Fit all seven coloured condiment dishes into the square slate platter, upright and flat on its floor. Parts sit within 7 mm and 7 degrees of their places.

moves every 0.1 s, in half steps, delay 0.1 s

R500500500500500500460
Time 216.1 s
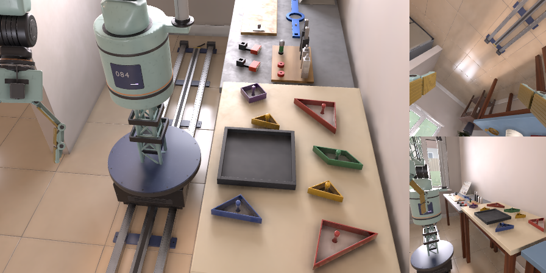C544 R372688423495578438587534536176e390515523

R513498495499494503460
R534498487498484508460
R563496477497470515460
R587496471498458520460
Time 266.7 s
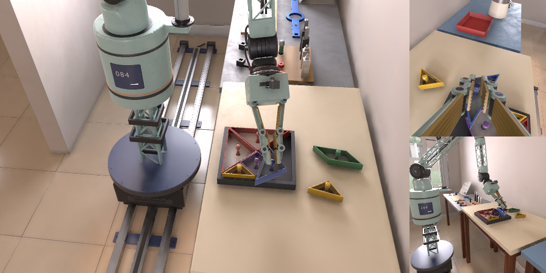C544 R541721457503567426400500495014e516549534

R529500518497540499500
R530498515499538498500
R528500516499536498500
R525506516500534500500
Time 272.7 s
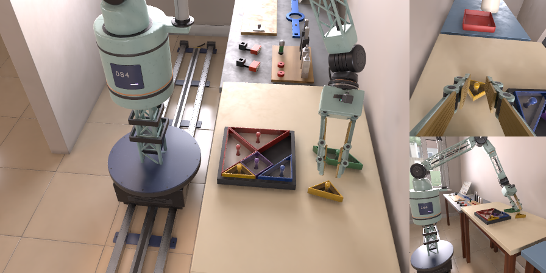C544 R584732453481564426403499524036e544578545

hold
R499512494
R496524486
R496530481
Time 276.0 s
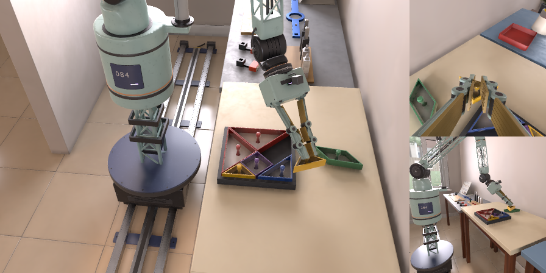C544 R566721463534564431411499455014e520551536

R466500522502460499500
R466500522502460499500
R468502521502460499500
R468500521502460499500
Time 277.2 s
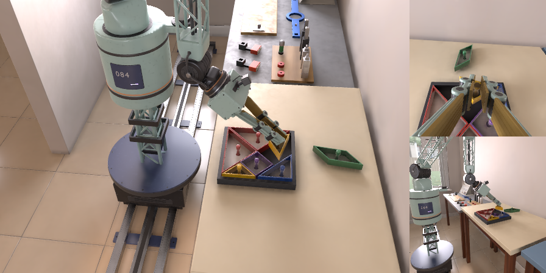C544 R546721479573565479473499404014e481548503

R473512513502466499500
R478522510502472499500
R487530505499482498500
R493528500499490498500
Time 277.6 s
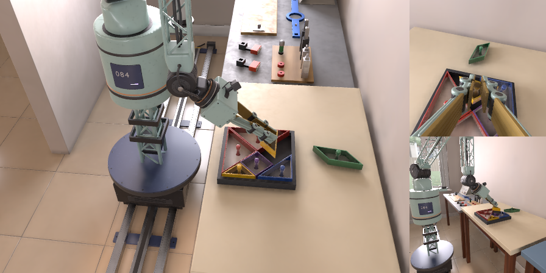C544 R540724483576565499499500400014e471551495

R499518498
R499508498
R500502500
hold
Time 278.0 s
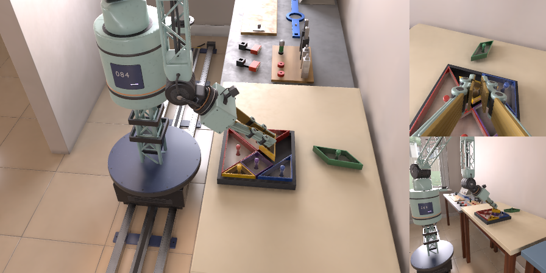C544 R539728483577564501501500400014e471556491

hold
hold
R501502497
R501504497500498500500
R499506498
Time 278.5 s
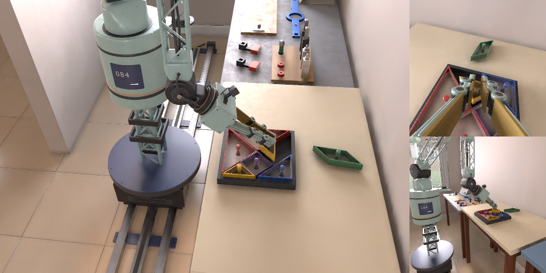C544 R540728483577564501501500400014e471556491

R500508500
R500510500
R500510500
R500510500
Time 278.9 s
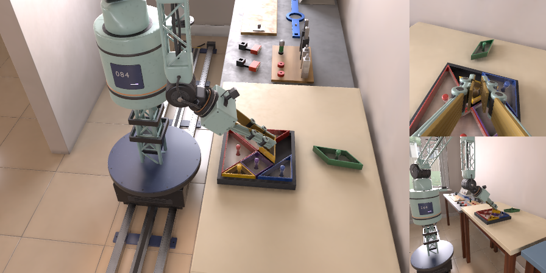C544 R540729483577564502502500400014e471557490

R500510500
R500510500
R497508499
R497510499
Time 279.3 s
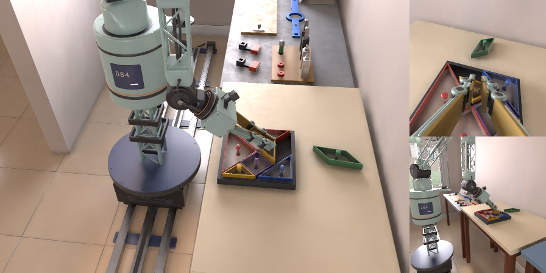C544 R540732483577564502502500400014e472560489

R497510499
R497510499
R498510501
R498510501
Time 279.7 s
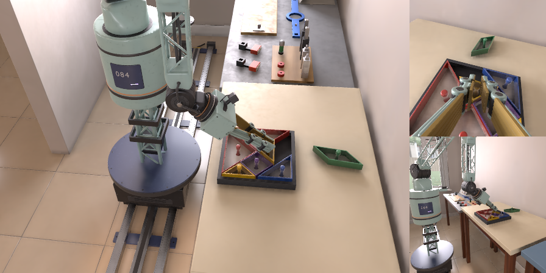C544 R539734483577564502502500400014e472562487

R498510501
R497506499
R500504500
hold
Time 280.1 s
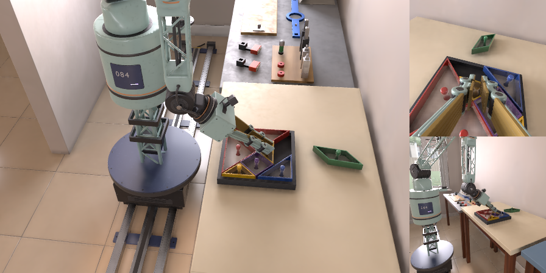C544 R539736483577564501502500400014e472564486

hold
R500500500500500500522
hold
hold
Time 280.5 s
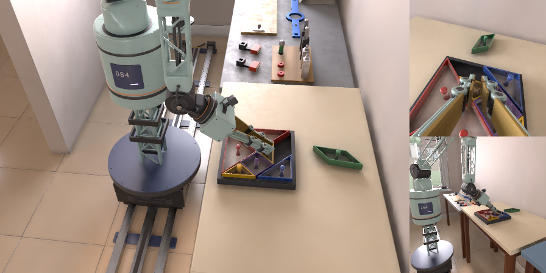C544 R539736483576564501502500400014e472564486

hold
hold
hold
R502492499
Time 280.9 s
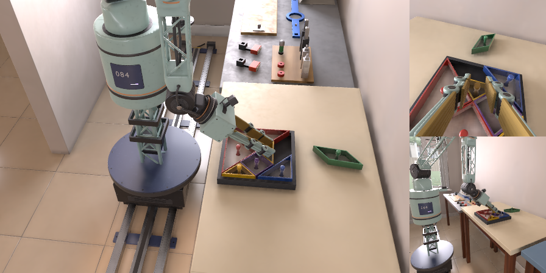C544 R539736483576564502502500400036e472564486

R504476500
R518462499500498500500
R545458497500492500500
R576468495501488502500
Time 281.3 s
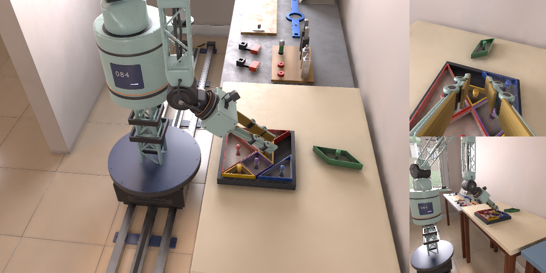C544 R541730483577564502503500400036e472559489

R598484494501486502500
R607496494500486500500
R609500493499486498500
R609500493499484498500
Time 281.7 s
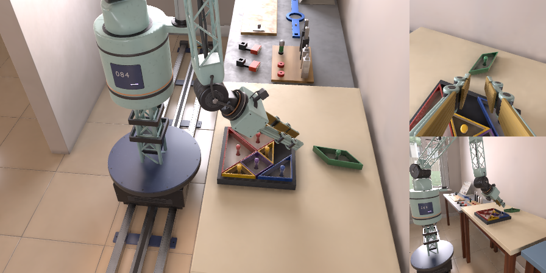C544 R562727481575565511514501401036e482557496

R611502492499484498500
R602508492499488498500
R582516494499490498500
R562522496498494497500
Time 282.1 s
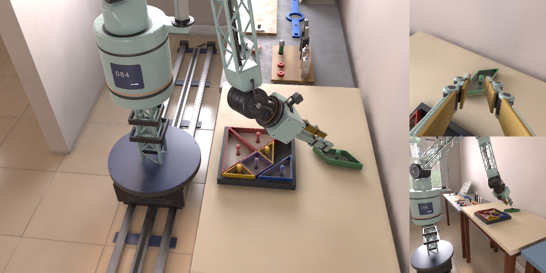C544 R582728480573566520525501403036e495563500

R542522497498498497500
R522516499498500497500
R506506499
hold
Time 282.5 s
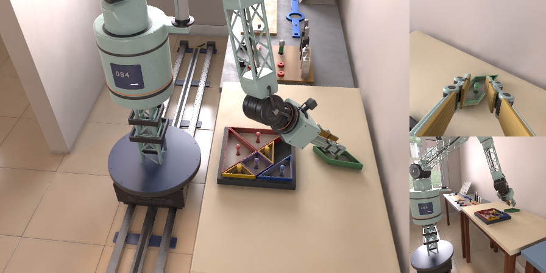C544 R593732479572565523529500404036e501569500

hold
R500502500
hold
hold
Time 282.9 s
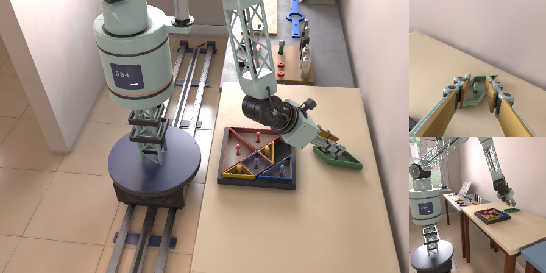C544 R592732479573565522529500404036e501570500

R505510501
R514522504
R519530505
R517526506
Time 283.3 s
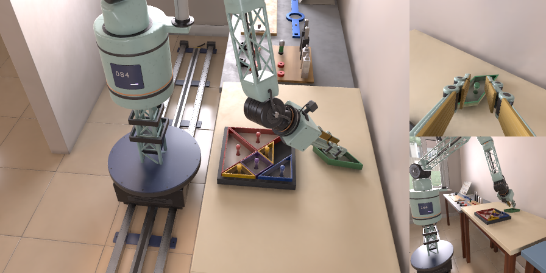C544 R594735480573565522529500404036e502572499

R512518505
R508514502
hold
hold
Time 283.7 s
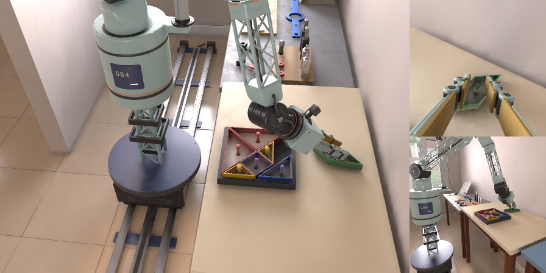C544 R597739481573565522529500404036e505576499

hold
hold
R500500500500500500464
hold
hold
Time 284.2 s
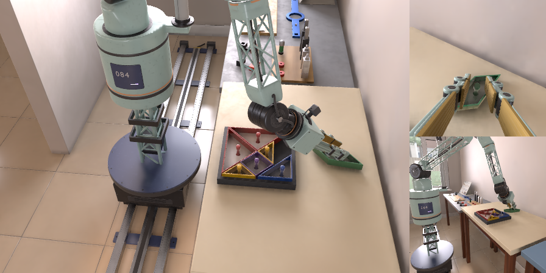C544 R597739480573565522529500404036e505576499

hold
hold
hold
hold
R500486500
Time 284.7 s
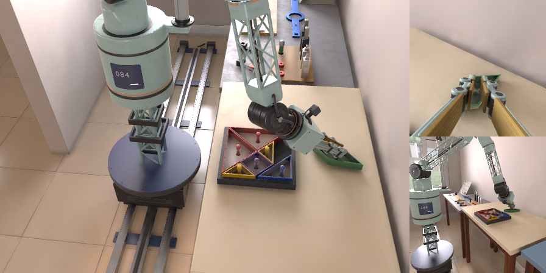C544 R597739480573565522529500404014e505576499

R500470500
R494448501499504503500
R489436502501510502500
R478432506500520500500
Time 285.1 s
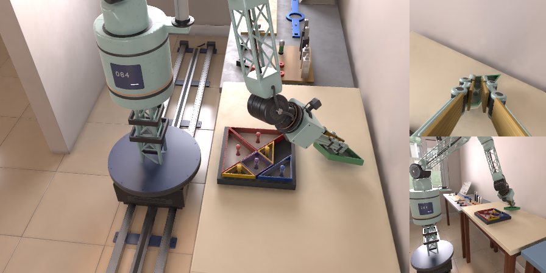C544 R596731480573565520526500403014e504571501

R467442507500528500500
R462464510500534500500
R462486510502536499500
R464500509502536499500
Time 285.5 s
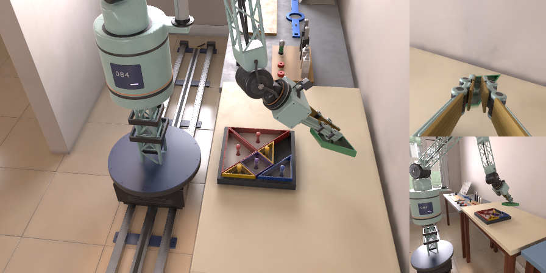C544 R589721482576565503504499400014e499556510

R464502509501536502500
R462500510501536502500
R462502510499536503500
R463502508499536503500
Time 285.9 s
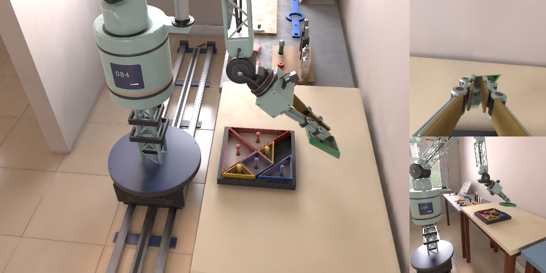C544 R581721484574564483477500403014e501551516

R463502508501538502500
R464500509500538500500
R464500509498538501500
R466502508499538503500
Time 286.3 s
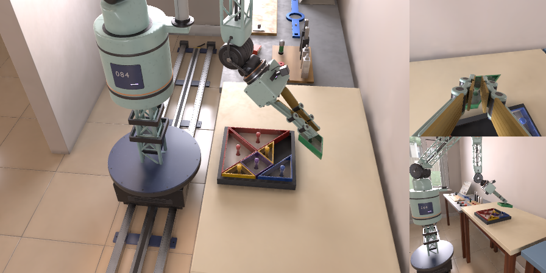C544 R572721486567565464452501412014e506549523

R466502508499538503500
R466502508498538501500
R466500508498540501500
R465500507498540501500
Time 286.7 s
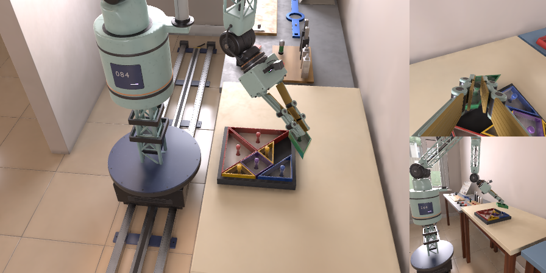C544 R565721488557565450433501426014e514548533

R466500508498540501500
R468506509498536501500
R473514509499532503500
R478524506499526503500
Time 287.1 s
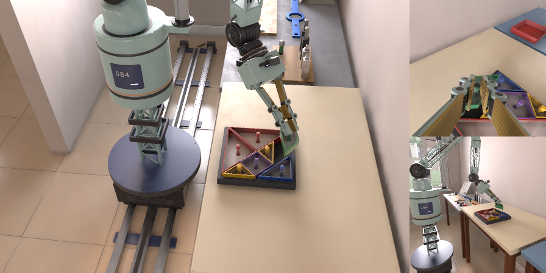C544 R557721489542565436416501446014e522548543

R486530504498520501500
R494526501
R500518500500504500500
R503508501
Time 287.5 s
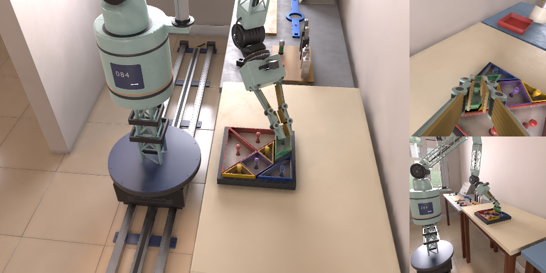C544 R553727490531565430409500459014e529554548

hold
hold
R500500500
hold
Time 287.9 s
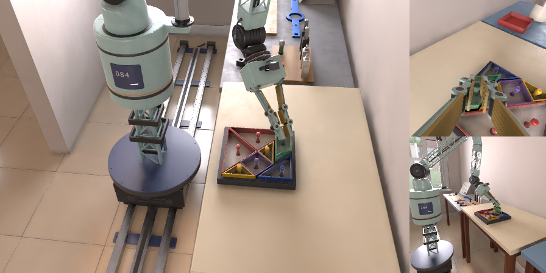C544 R554727490531565431409500459014e530554548

hold
R499502498
R499506498
R500508500
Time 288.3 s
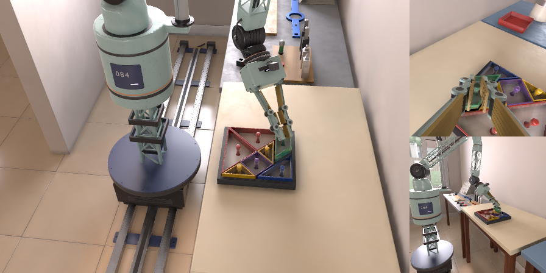C544 R554728490531565431409500459014e530555547

R501508502
R500510500
R500510500
R500510500
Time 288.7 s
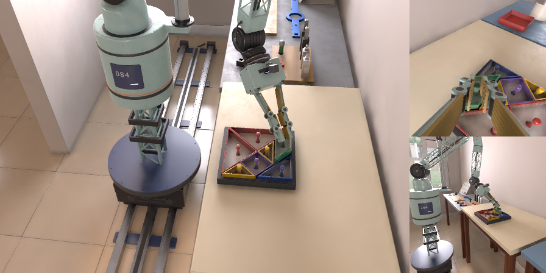C544 R554730490531565431409500459014e531557546

R500510500
R500510500
R500510500
R501508502
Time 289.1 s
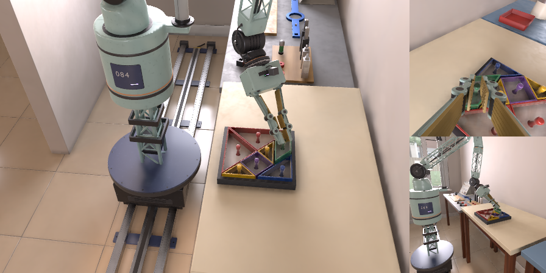C544 R554732490531565431409500459014e532559546

R502510499
R500510500
R500510500
R501508502
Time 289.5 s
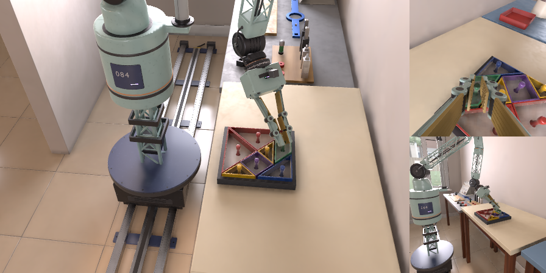C544 R554735490531565431409500459014e534561545

R500506500
R500504500
R500502500
hold
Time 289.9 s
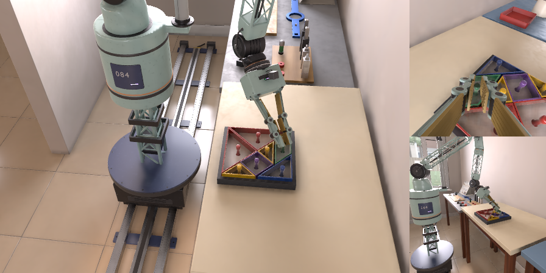C544 R554736490531565431409500459014e535563545

hold
R500500500500500500522
hold
hold
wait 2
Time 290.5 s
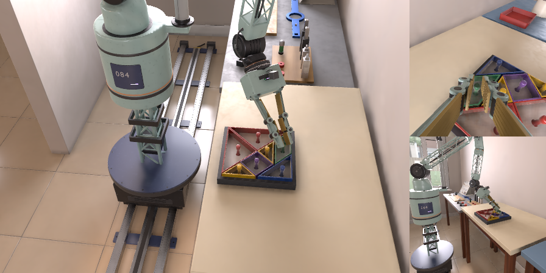C544 R554736490531565431409500459026e535563545

hold
R498490501
R498470504
R493450516
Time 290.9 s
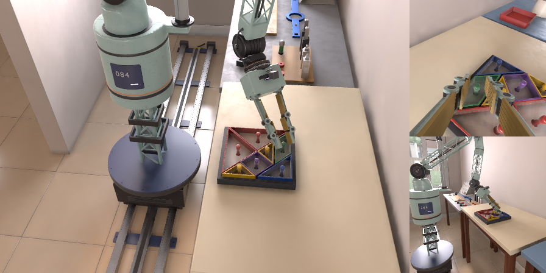C544 R554735490531565431409500459036e534563545

R486444536
R483436547
R486422543
R484420537
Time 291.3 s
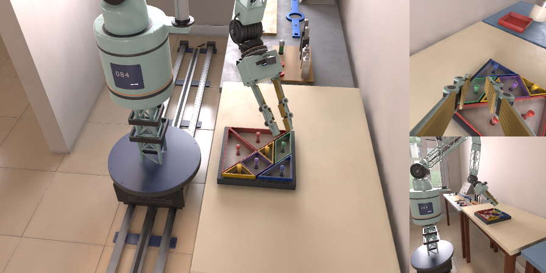C544 R552725495532565431409500459036e529551553

R483432542
R480456546
R482480545
R487496533
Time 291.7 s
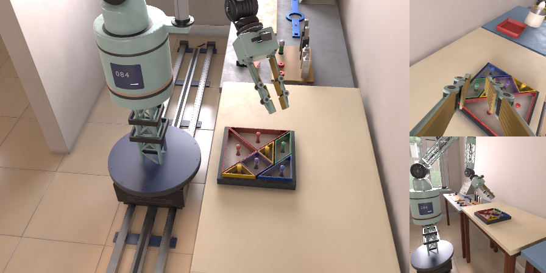C544 R548709506532565431409500459036e521536564

hold
R498500504
hold
hold
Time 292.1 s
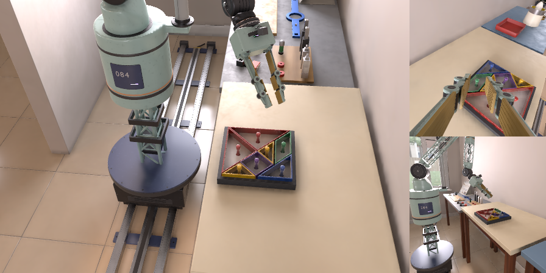C544 R546708510531565431409500459036e522536568

hold
hold
hold
hold
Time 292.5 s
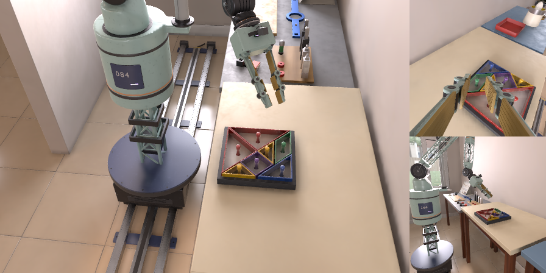C544 R546708510531565431409500459036e522536568

hold
hold
hold
hold
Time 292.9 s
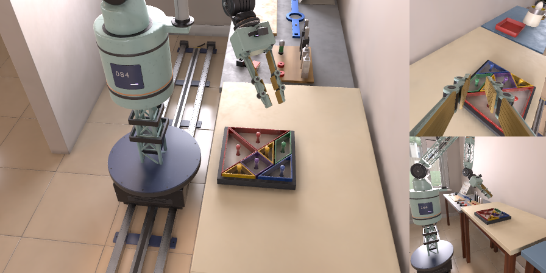C544 R546708510531565431409500459036e522536568

done
